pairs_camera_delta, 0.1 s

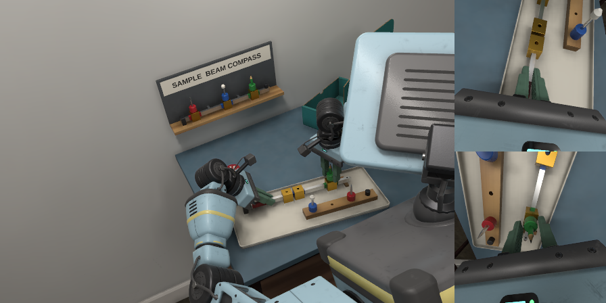R 300 66 1194, 17 76 62, -60 -42 68, 29. L 122 140 1203, 78 37 50, 21 59 -78, 7. Base. Camera 898, -17 -77 -62

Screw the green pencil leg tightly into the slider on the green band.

R: rotation rx=-4.6 ry=-20.7 rz=-16.7 | L: position x=+0 y=+0 z=+0 rotation rx=+0.0 ry=-0.1 rz=+0.0 grip=-7 | base forward=+0 left=+0 turn_left=+0.0
